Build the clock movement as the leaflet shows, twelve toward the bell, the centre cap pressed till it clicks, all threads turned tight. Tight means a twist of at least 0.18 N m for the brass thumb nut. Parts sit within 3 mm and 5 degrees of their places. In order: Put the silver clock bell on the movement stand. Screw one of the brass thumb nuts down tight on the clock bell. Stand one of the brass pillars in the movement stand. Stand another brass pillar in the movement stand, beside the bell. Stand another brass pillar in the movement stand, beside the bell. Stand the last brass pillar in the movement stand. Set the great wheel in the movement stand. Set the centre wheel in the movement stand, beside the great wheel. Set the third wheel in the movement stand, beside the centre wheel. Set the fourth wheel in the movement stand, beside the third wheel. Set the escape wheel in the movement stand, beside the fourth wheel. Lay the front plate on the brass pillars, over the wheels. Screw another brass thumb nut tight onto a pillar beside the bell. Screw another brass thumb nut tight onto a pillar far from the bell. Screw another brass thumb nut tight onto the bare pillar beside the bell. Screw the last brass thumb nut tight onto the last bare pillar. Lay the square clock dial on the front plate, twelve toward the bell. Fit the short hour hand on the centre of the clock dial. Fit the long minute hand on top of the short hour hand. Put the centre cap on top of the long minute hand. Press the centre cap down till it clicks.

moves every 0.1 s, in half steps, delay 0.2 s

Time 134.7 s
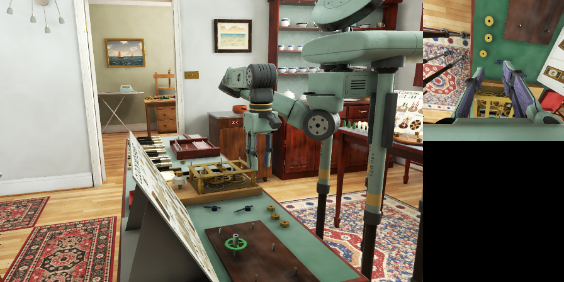C513 R534564460500600501410500457037e513510547

R538570435497496499500e476526417
R525584457497496499500
R513582476
R505570490
R501548497
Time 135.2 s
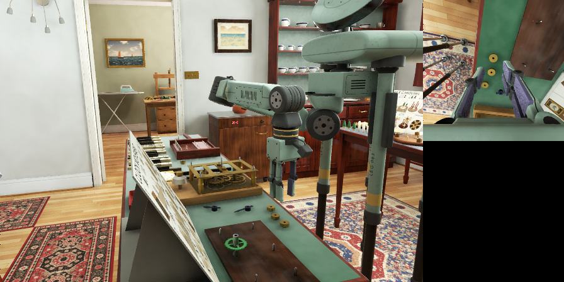C513 R544581444500600500411500453037e506517525

R500522500500500500500
hold
R498500501
hold
hold
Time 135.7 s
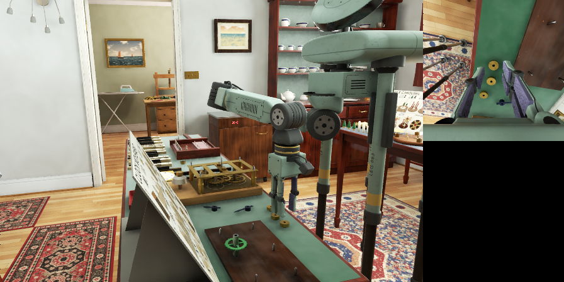C513 R545587443500600500412500453037e505519524

R500522500
R501544502
R501552502
R500542500498500501473
R500522500
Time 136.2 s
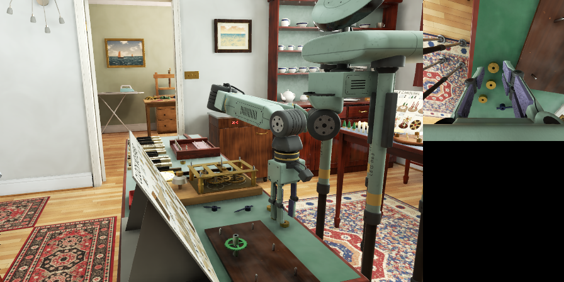C513 R544595443500600501412500453037e504522523

R502506499
hold
R500500500
hold
R500496500
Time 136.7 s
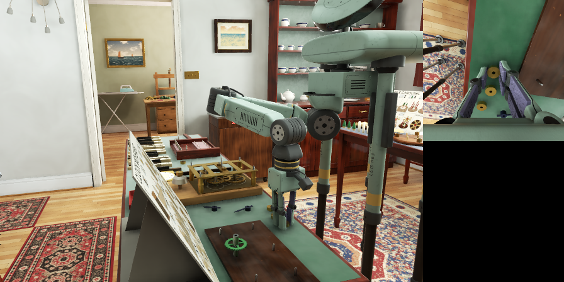C513 R545598443500600500412500453023e504524523

R500478500
R500454500
R497418502500498500500
R491392505502494499500
R477384516502478499500
